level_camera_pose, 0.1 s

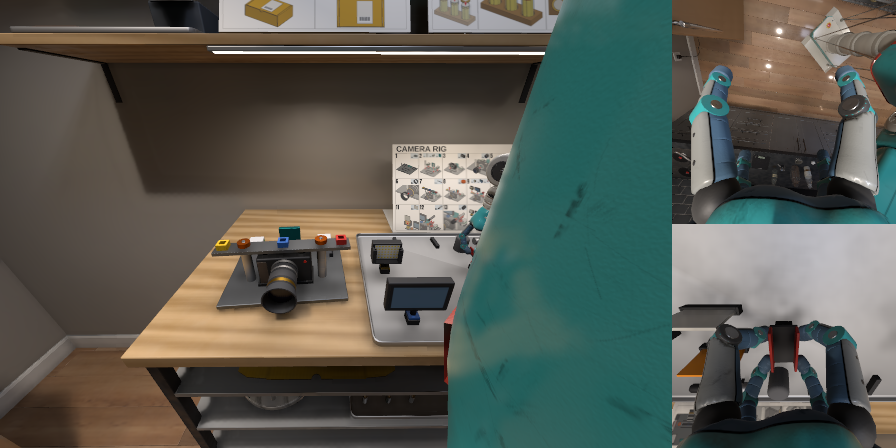R 360 331 457, 0 100 0, -71 0 70, 38, tips 0 -26 121, 25 0 121, 0 26 121, -25 0 122. L -447 -241 -297, 0 100 0, 57 0 82, 126, tips 0 73 123, 73 0 123, 0 -73 123, -73 0 123. Base. Head -55 28. Camera 386, 0 47 88, 100 0 0
R590583364500600500429500570038t500500500i500500500m500500500r500500500 L388440176500600500557500582126t500500500i500500500m500500500r500500500 B500500500 E500500

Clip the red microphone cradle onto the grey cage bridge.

R589576364499600499428500570023t500525486i464500476m500464476r537500475
